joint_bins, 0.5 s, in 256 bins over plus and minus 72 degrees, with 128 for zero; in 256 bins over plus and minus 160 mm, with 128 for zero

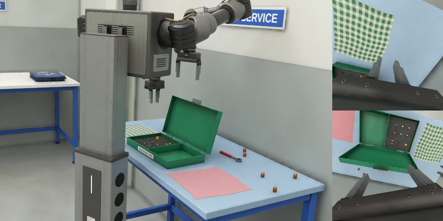R joints 111 19 -100 136 -74 12 -153, 368 -126 377, 0 0 -100, 1 100 0, 102. L joints 93 18 -126 92 -54 3 52, 531 178 178, 0 -2 -100, 93 -36 0, 32. Torso joints 926. Base. Camera -1343 -1088 659, 82 52 -23, 54 -84 5

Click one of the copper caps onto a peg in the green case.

125 143 106 123 136 115 132 87 112 117 136 101 140 139 132 88 127 128 128 128
